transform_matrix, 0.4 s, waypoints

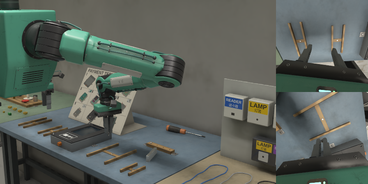R 382 -163 91, 1 0 -100, -96 26 -1, 8. L 366 287 121, 0 1 -100, -26 -97 -1, 60. Base. Camera -654 -1344 638, 70 68 -23, 70 -72 0
right matrix: -0.263 -0.965 0.011 0.382 -0.965 0.263 -0.003 -0.163 0.000 -0.012 -1.000 0.091; gripper: 0.008
left matrix: 0.966 -0.258 -0.005 0.366 -0.258 -0.966 0.008 0.287 -0.007 -0.007 -1.000 0.121; gripper: 0.060
base: 0.000 0.000 0.000

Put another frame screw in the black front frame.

right matrix: -0.263 -0.965 0.004 0.298 -0.965 0.263 0.001 -0.090 -0.002 -0.003 -1.000 0.101; gripper: 0.000
left matrix: 0.967 -0.256 -0.003 0.366 -0.256 -0.967 0.011 0.288 -0.006 -0.010 -1.000 0.121
base: 0.000 -0.001 0.000
